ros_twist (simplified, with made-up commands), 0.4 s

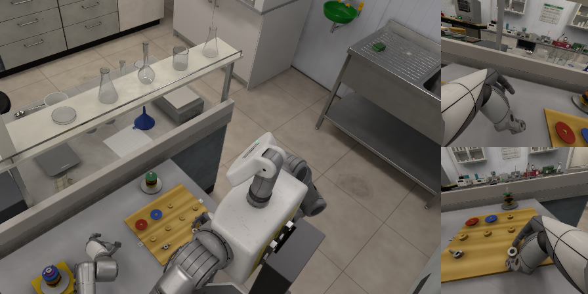R 309 -87 17, 33 57 -75, 87 -49 1, 18, tips 15 26 134, 16 74 135, 7 47 80, -11 44 72. L 520 232 99, 22 -68 -70, -95 -31 0, 45, tips 12 -9 134, 16 -93 136, 7 -47 81, -11 -43 72. Camera -155 612 1523, 35 -58 -74, -77 -63 13

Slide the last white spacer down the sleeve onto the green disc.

right_twist: {linear: {x: 0.000, y: 0.000, z: 0.000}, angular: {x: 0.00, y: 0.00, z: 0.00}}
right_gripper: {position: 0.009}
right_thumb: {thumb_x: 0.004, thumb_y: 0.015, thumb_z: 0.000}
right_index: {index_x: 0.001, index_y: -0.017, index_z: 0.000}
right_middle: {middle_x: 0.000, middle_y: 0.000, middle_z: 0.000}
right_ring: {ring_x: 0.000, ring_y: 0.000, ring_z: 0.000}
left_twist: {linear: {x: 0.000, y: 0.000, z: 0.000}, angular: {x: 0.00, y: 0.00, z: 0.00}}
left_gripper: {position: 0.044}
left_thumb: {thumb_x: 0.000, thumb_y: 0.000, thumb_z: 0.000}
left_index: {index_x: 0.000, index_y: 0.000, index_z: 0.000}
left_middle: {middle_x: 0.000, middle_y: 0.000, middle_z: 0.000}
left_ring: {ring_x: 0.000, ring_y: 0.000, ring_z: 0.000}
